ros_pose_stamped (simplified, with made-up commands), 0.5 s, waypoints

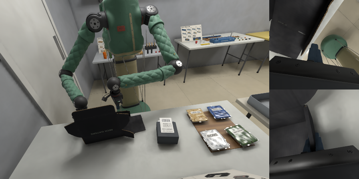R 679 -468 28, 56 -5 -83, -9 -100 0, 9. L 592 -226 100, -4 -3 -100, -98 -18 4, 0. Base. Camera 1259 -243 709, -79 19 -58, 28 96 -8
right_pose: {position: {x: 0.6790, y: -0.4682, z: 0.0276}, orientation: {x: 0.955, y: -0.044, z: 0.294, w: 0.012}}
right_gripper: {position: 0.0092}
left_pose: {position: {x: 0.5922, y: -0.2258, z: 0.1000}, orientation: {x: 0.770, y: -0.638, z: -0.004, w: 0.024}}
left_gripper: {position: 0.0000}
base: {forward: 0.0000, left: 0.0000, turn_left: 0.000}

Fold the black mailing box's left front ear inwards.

right_pose: {position: {x: 0.6766, y: -0.4904, z: 0.0256}, orientation: {x: 0.953, y: -0.043, z: 0.300, w: 0.013}}
right_gripper: {position: 0.0000}
left_pose: {position: {x: 0.5911, y: -0.1942, z: 0.0600}, orientation: {x: 0.874, y: -0.483, z: -0.005, w: 0.049}}
base: {forward: 0.0001, left: 0.0000, turn_left: 0.000}
